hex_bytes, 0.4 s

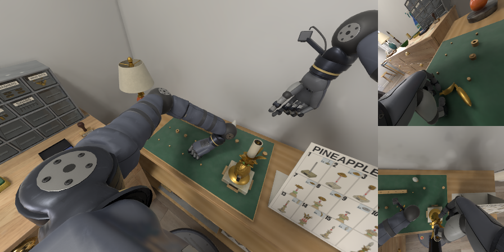R 277 271 337, -68 72 -14, 68 69 26, 11, tips 15 28 124, 15 65 125, 7 44 74, -10 41 66, -21 39 59. L 45 606 391, -10 100 2, 98 9 17, 8, tips 17 -30 106, 18 -64 108, 7 -43 74, -10 -40 66, -21 -39 59. Base. Camera 613, 0 71 71, 100 0 0

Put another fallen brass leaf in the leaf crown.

800800800800800800E0A800800800800800800800800800800800800800800800800800800800800800FB48007C57FA800841801800800800800800800800800800800800800
